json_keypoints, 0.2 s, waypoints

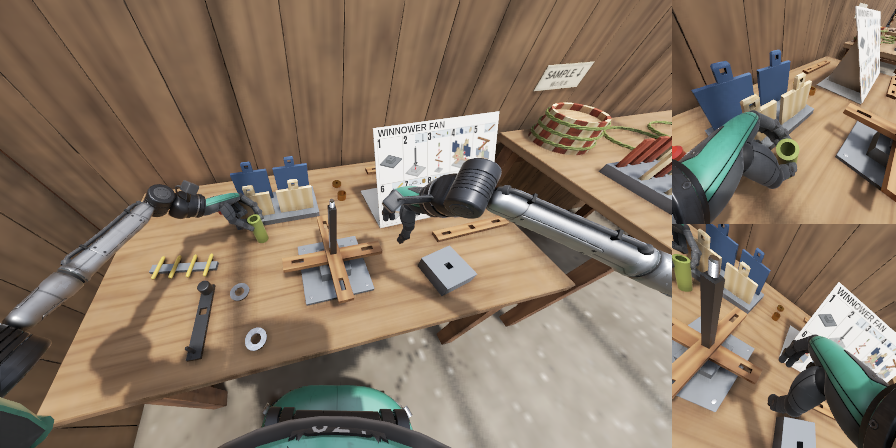R 468 -128 170, -1 6 -100, 97 23 1, 52, tips 15 13 124, 23 80 126, 7 80 126, -10 41 65, -22 39 59. L 560 245 78, -17 -62 -76, -96 26 0, 27, tips 15 -25 124, 25 -67 126, 6 -68 125, -10 -40 61, -21 -40 55. Base. Head 1 42. Camera 133 1 561, 66 1 -75, 2 -100 0
{"right": {"points": [469.1, -135.4, 289.9, 432.9, -136.7, 169.9, 503.3, -119.8, 170.3], "thumb": [14.9, 12.7, 124.5], "index": [23.5, 79.7, 125.6], "middle": [6.5, 80.4, 125.6], "ring": [-9.7, 40.6, 65.4], "little": [-21.5, 39.4, 59.2]}, "left": {"points": [580.5, 319.7, 169.7, 537.1, 251.4, 78.0, 582.6, 239.0, 77.9], "thumb": [15.4, -25.4, 124.0], "index": [24.5, -67.1, 125.5], "middle": [6.0, -68.1, 124.7], "ring": [-9.9, -39.9, 61.1], "little": [-20.9, -39.7, 55.2]}, "base": [0.0, 0.0, 0.000], "head": [0.015, 0.736]}

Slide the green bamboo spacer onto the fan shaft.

{"right": {"thumb": [15.0, 13.1, 124.5], "index": [23.4, 79.9, 125.6], "middle": [6.5, 79.6, 125.6], "ring": [-9.7, 40.6, 65.0], "little": [-21.3, 39.4, 59.0]}, "left": {"points": [579.7, 319.8, 170.3, 543.2, 249.5, 78.6, 574.7, 240.9, 78.6], "thumb": [17.4, -55.4, 113.0], "index": [21.5, -50.1, 119.5], "middle": [6.0, -52.1, 118.7], "ring": [-10.0, -39.9, 58.8], "little": [-20.9, -39.7, 53.2]}, "base": [0.0, 0.1, 0.000]}
